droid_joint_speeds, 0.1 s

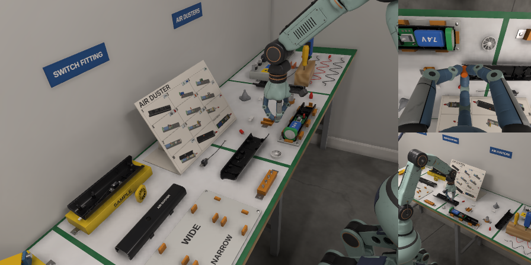R joints -6 12 111 -1 47 -68, 417 49 919, 0 1 -100, 26 97 1, 7, tips 0 -13 146, 10 6 146, -10 6 146. Torso joints 202. Base. Camera -105 837 1498, 65 -52 -55, -68 -72 -12

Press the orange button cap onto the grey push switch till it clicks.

[0.60, -0.04, 0.07, 0.15, -0.03, -0.69, 0.92, 0.000, 0.000, 0.000, 0.000, 0.000, 0.000, 0.000, 0.000, 0.000, 0.000, 0.000, 0.000, 0.00]
